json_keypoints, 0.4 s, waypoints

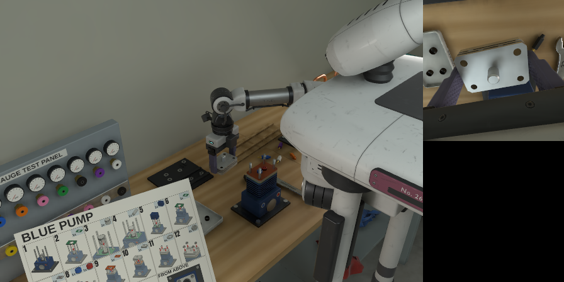R 653 -45 941, 0 0 -100, 15 -99 0, 86. Base. Camera -176 713 1751, 64 -55 -54, -67 -74 -3
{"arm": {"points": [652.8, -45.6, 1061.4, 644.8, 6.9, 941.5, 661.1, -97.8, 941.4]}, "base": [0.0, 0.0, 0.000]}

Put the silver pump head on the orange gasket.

{"arm": {"points": [603.8, -56.8, 1144.2, 599.5, -8.3, 1024.3, 607.5, -105.4, 1024.2]}, "base": [0.1, 0.0, 0.000]}
